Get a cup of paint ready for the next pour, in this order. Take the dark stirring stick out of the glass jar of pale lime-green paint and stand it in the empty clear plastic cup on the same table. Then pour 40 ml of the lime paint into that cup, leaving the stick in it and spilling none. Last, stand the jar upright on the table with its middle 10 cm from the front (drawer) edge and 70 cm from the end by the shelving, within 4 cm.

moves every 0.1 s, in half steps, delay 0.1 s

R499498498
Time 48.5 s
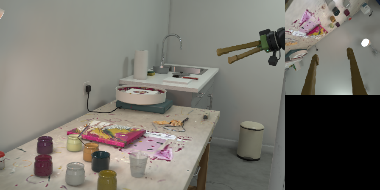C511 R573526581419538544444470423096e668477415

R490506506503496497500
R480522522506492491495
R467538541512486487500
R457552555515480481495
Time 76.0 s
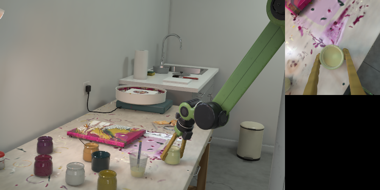C511 R536638616479590538588500547070e607481521

R499506498498500499520
hold
hold
hold
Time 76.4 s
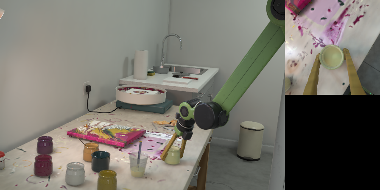C511 R537639616479590538588500547073e607481521

hold
hold
R499492498
R502474494
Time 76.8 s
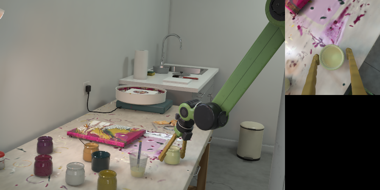C511 R536639616479590538588500547090e606481521

R505452489502500501504
R506426483
R507414481500500500506
R507422481
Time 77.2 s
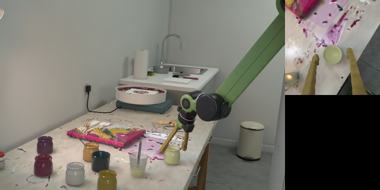C511 R538628614479590538588500547096e612476515

R505442487
R502468492
hold
hold
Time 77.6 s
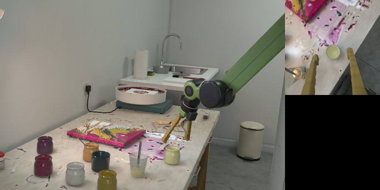C511 R539618612479590538588500547096e619471506

hold
hold
hold
hold
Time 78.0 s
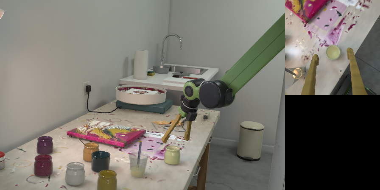C511 R539618612479590538588500547096e619471506

hold
hold
hold
hold
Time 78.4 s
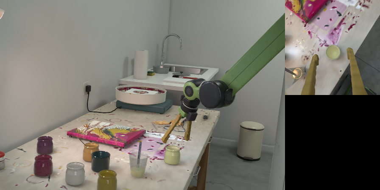C511 R539618612479590538588500547096e619471506

hold
hold
hold
hold
